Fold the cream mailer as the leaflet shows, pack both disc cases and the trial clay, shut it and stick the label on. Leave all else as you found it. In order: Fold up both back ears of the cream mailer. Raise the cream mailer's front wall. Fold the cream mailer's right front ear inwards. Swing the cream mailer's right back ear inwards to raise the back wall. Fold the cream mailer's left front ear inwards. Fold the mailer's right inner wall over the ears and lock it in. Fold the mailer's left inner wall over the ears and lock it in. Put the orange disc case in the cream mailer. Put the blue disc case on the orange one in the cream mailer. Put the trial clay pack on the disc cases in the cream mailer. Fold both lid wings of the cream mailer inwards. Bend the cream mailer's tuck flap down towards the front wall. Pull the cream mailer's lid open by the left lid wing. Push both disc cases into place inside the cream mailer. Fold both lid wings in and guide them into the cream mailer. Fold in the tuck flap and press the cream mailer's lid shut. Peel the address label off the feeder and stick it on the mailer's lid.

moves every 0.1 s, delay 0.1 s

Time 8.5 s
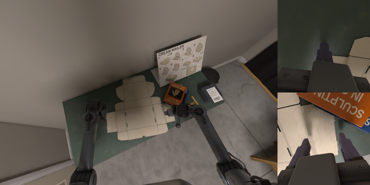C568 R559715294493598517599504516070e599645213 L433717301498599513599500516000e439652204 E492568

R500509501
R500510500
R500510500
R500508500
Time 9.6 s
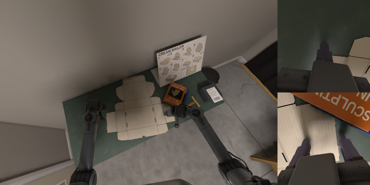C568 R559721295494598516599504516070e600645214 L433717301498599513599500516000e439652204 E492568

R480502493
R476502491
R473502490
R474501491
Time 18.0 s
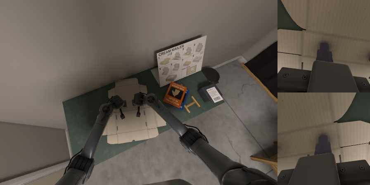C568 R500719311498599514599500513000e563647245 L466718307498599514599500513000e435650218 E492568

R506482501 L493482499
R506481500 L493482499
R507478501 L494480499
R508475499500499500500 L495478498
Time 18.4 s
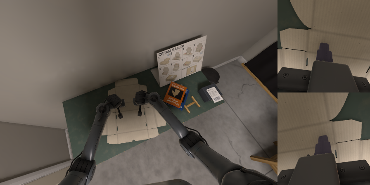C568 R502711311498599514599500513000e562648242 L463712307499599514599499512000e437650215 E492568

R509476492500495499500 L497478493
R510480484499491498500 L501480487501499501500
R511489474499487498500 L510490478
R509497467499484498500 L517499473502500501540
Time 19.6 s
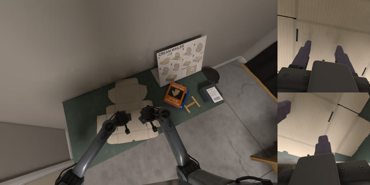C568 R511704281498600508573496568000e557652211 L474717285497598520599500513066e424650203 E492568

R502508474498482499500e512499485
R502508474498482499500e514499486
R502508474498482499500 L500500500
R501508474498482499500
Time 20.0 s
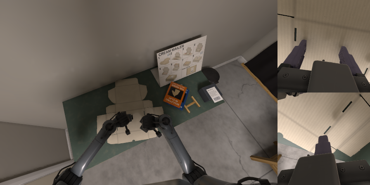C568 R512707270499600505552496586000e563652204 L474717285497598521599500513080e423650204 E492568

R498509474499482499500e519499496
R495509474499482499500e521499501
R494510475499482499500
R490510475499482500500
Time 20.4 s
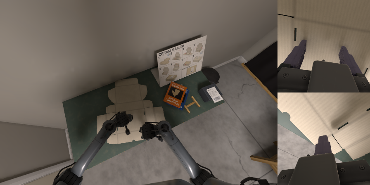C568 R512711258500600503526497597000e571651202 L475717285497598521599500513080e423650204 E492568

R491510474498482500500
R491510474498483499500
R492509478499485500500
R494507484499488500500
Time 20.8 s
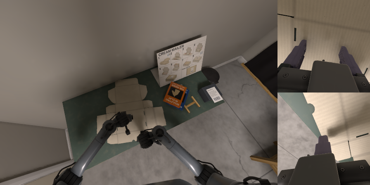C568 R507716245500600501496499600000e579651209 L474718285497598521599500513080e423650204 E492568

R498504491499494500500
R499501496499498500500
hold
hold
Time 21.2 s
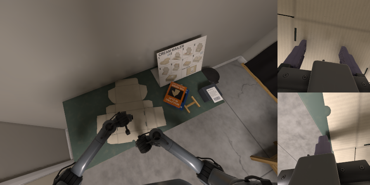C568 R506717242500600500487500599000e579651210 L475718285497598521599500513080e423650204 E492568

R500493503501502501500 L497491499501500498460
R500486505502504501500 L492482498503500497460
R501486508503508502500 L481479495507500494460
R503489514504513504500 L470479496509500491460
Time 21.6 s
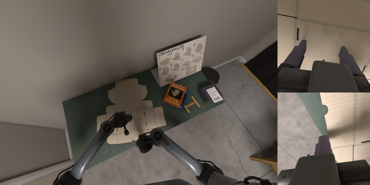C568 R506714243499600502491498600000e578651206 L472712284501597524599496512069e420650197 E492568

R505491520506515506500 L460484500508500491460
R505492523507515507500e541491537 L455491506506501493460e491495477
R505492525508515508500e544485543 L453501514501500498460
R505492525507515509500e542481545 L452510521495500502500
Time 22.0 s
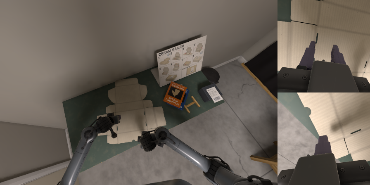C568 R508710251492599511511490599000e589649215 L457707285512593534598484511040e417648186 E492568

R508493526506515510500e537478540 L457517527491500505500
R508493527505515510500e530479529 L460519528489499508500
R508495528503515509500e522484516 L466518525488499509500
R508497529502516508500 L474514520490499507500
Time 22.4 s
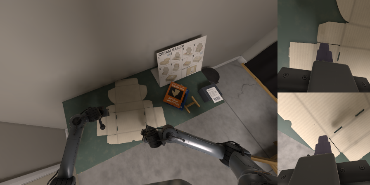C568 R511707264482595524539484591000e607639232 L435714297504598521599494513000e418649207 E492568

R509499530500517507500 L487508511495500504500
R511502530498518506500 L496503502498500502500
R512504529497518505500
R512504531496518503500
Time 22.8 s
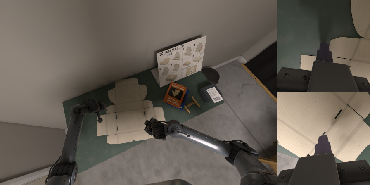C568 R516707277479594528563490577000e607639230 L430717301498599513599500514000e419648213 E492568

R511505531496518502500
R511507530495517501500
R513508530495517501500 L500500500
R513508530494518500500e477510504
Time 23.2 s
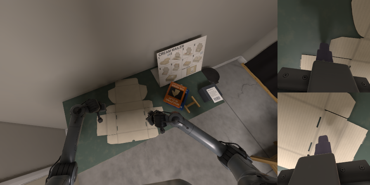C568 R520709289483595527579497561000e601643228 L430717301498599514599500514000e418648213 E492568

R514509530494518499500
R513509531494518499500
R514510531494517498500
R513509531494516497500
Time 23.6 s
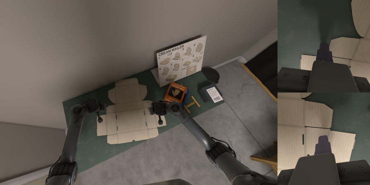C568 R526713302490597522593501537000e590647231 L430717301498599514599500514000e418648213 E492568

R512508527494515497500
R509507521495512498500
R505504512
R502500504
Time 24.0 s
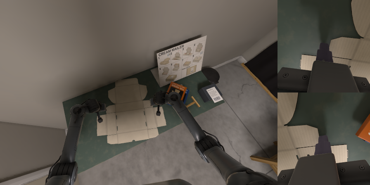C568 R531717314498599514599500515000e579648238 L430717301498599514599500514000e418648213 E492568

R500500499500500500500
R500500499
hold
R500501500 L500501500
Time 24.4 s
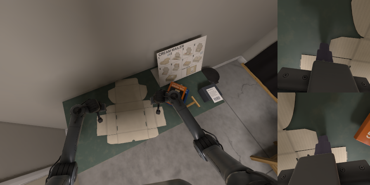C568 R532717315498599514599500514000e579647239 L430717301498599514599500514000e418648213 E492568

R499504500 L501504501
R498507501 L502508501
R496509501 L504509501
R495509500 L506509501
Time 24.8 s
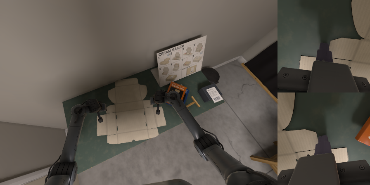C568 R531719315498599514599500514000e580647240 L431719301498599513599500514000e417647213 E492568

R493506500 L507506502
R492503499 L508503502
R490501499 L510502502
R488501498 L512502502
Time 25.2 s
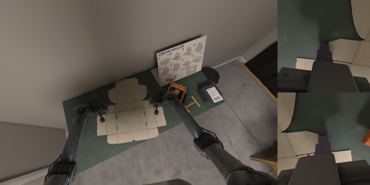C568 R530722315499599514599499514000e579647241 L432721301497599513599501514000e417647214 E492568

R491501499
R492500499 L506502500
R494498499 L503500499
R495495499 L502497499
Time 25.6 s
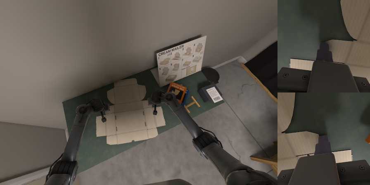C568 R528722315499599514599499514000e578647241 L435721302497599513599501514000e418647214 E492568

R497490499 L501491500
R497487499 L503486501
R496484500 L505483501
R494482499 L506483501
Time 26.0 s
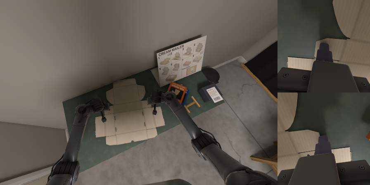C568 R526718315498599514599500514000e576647240 L436717302498599514599500514000e421648214 E492568

R493483499 L506484501
R495488499 L504488500
R506497501 L495497499
R516506502 L484506498
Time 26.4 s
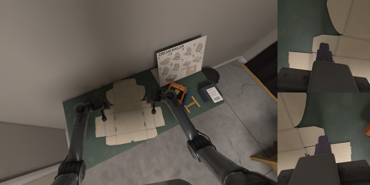C568 R524710314498599514599500514000e571649238 L438711302498599514599500514000e427649214 E492568

R519512502e518497504 L481512497
R517514502 L483514497
R511509503 L489509499
R503504501 L496503500
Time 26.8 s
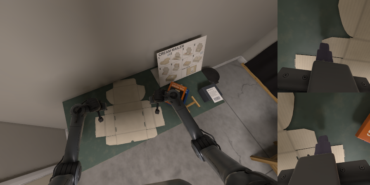C568 R531715315498599514599500514000e577648239 L431715301498599514599500514000e421648213 E492568

hold
hold
R497504499 L498505498
R492509499500499500500 L496510496500499500500
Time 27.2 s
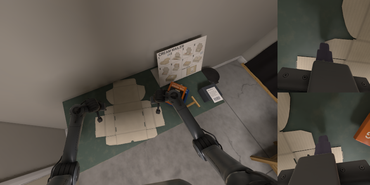C568 R531716316498599514599500514000e578647239 L430716301498599514599500514000e420648212 E492568

R489511499 L496512494
R488510499500499500500 L499510496500499500500
R490507499 L503507498
R491503498500499500500 L505502500
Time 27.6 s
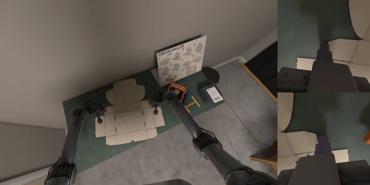C568 R527720315498599514599500515000e578647241 L429720299498599513599500515000e417648211 E492568

R493496498 L506496500
R493491499 L506491501
R493487499 L507487501
R491484499 L508484502
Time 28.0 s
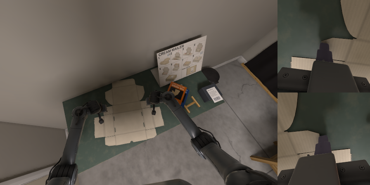C568 R524718314498599514599500516000e575647241 L432718300498599514599500516000e420649211 E492568

R488482498 L511483502500499500500
R485483497 L515483503
R481485497 L520485503
R477488497 L523488504
